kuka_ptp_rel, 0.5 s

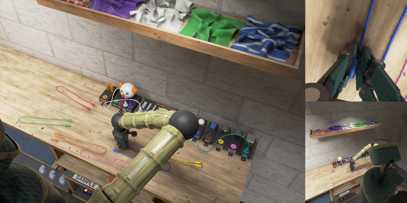R joints 104 28 47 107 92 52 168, 676 -87 858, 1 0 -100, -100 6 -1, 11. Torso joints 745. Camera -117 -545 2249, 63 22 -75, 33 -95 0

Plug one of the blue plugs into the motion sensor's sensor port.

PTP_REL {A1 4.66, A2 1.95, A3 1.16, A4 3.41, A5 1.40, A6 2.69, A7 -2.15}
GRIP(0.4)
SET_torso({t1 1.0})
